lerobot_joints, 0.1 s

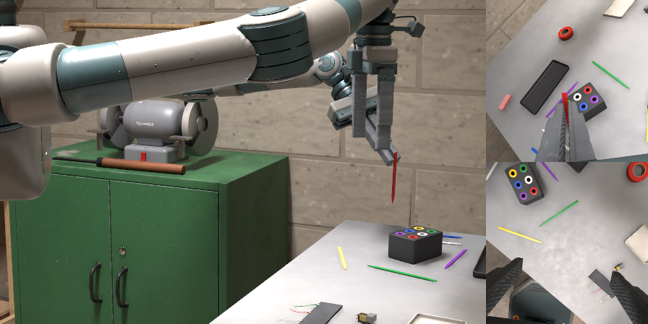R joints 100 19 -83 69 -85 103 -128, 714 -110 280, 0 0 -100, 0 -100 0, 128. L joints 83 32 -75 68 102 -57 124, 838 111 197, 35 -63 -69, -94 -20 -29, 6. Torso joints 717. Camera 243 -1498 510, 16 97 -19, 99 -17 0
{"right_j1.pos": 100.3, "right_j2.pos": 18.7, "right_j3.pos": -82.6, "right_j4.pos": 69.0, "right_j5.pos": -84.8, "right_j6.pos": 103.4, "right_j7.pos": -128.5, "right_grip.pos": 100, "left_j1.pos": 82.5, "left_j2.pos": 31.7, "left_j3.pos": -75.1, "left_j4.pos": 68.0, "left_j5.pos": 102.2, "left_j6.pos": -56.5, "left_j7.pos": 124.4, "left_grip.pos": 5, "t1.pos": 717.2}

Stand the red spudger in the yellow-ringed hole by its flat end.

{"right_j1.pos": 100.3, "right_j2.pos": 18.7, "right_j3.pos": -82.6, "right_j4.pos": 68.9, "right_j5.pos": -84.8, "right_j6.pos": 103.4, "right_j7.pos": -128.5, "right_grip.pos": 100, "left_j1.pos": 78.0, "left_j2.pos": 29.3, "left_j3.pos": -68.7, "left_j4.pos": 61.1, "left_j5.pos": 109.8, "left_j6.pos": -54.5, "left_j7.pos": 119.6, "left_grip.pos": 0, "t1.pos": 717.2}
